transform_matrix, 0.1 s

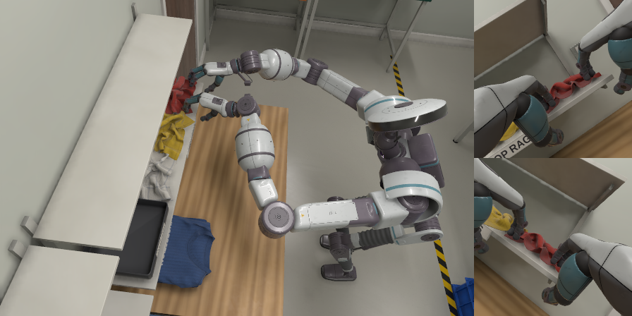R 929 -289 1077, 57 12 -81, 79 17 58, 62, tips 21 17 153, 30 99 155, 6 99 155. L 918 -129 1075, 58 -8 -81, -81 11 -58, 58, tips 21 -19 153, 30 -97 155, 6 -97 154. Base. Camera 713 890 2194, 1 -59 -81, -99 -10 7
right matrix: -0.208 0.795 0.570 0.929 0.978 0.171 0.118 -0.289 -0.004 0.582 -0.813 1.077; gripper: 0.062; thumb: 0.021 0.017 0.153; index: 0.030 0.099 0.155; middle: 0.006 0.099 0.155
left matrix: -0.136 -0.806 0.576 0.918 -0.991 0.109 -0.081 -0.129 0.002 -0.581 -0.814 1.075; gripper: 0.058; thumb: 0.021 -0.019 0.153; index: 0.030 -0.097 0.155; middle: 0.006 -0.097 0.154
base: 0.000 0.000 0.000

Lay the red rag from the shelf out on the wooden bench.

right matrix: -0.208 0.795 0.570 0.930 0.978 0.171 0.118 -0.288 -0.004 0.582 -0.813 1.074; thumb: 0.022 0.017 0.153
left matrix: -0.136 -0.811 0.569 0.919 -0.991 0.109 -0.080 -0.129 0.003 -0.575 -0.818 1.072; gripper: 0.057; thumb: 0.022 -0.019 0.153; index: 0.030 -0.096 0.155; middle: 0.006 -0.096 0.154
